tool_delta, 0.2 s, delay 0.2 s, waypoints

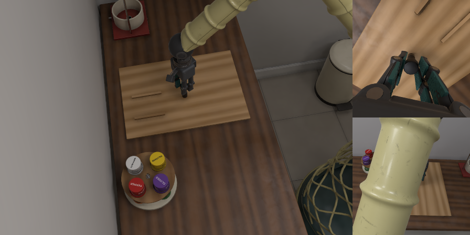R -33 1254 861, 0 100 0, -57 0 82, 29. Base. Camera 1341, -4 87 50, 100 5 0

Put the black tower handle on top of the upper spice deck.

R513498475500500500487 B501500500
